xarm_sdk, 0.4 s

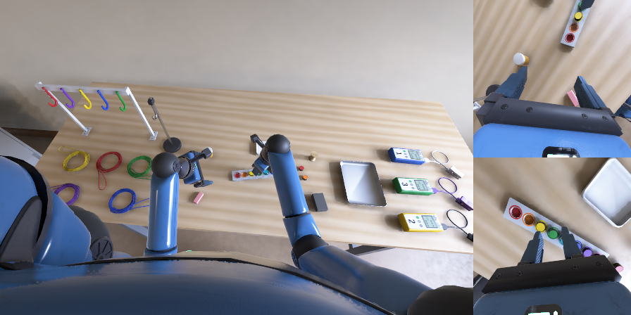R 512 -2 48, 12 19 -97, 84 -54 0, 38. L 428 200 121, 45 -25 -86, -83 -47 -30, 94. Camera 97 14 803, 51 10 -85, 19 -98 0
right.set_servo_cartesian([511.7, -1.5, 47.7, -179.9, -12.9, 57.3])
right.set_gripper_position(343)
left.set_servo_cartesian([427.7, 200.0, 120.7, -160.7, -24.6, -68.5])
left.set_gripper_position(850)

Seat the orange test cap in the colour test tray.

right.set_servo_cartesian([521.3, -83.2, 57.1, -180.1, -13.3, 53.6])
left.set_servo_cartesian([427.7, 199.5, 120.7, -160.7, -24.6, -68.5])
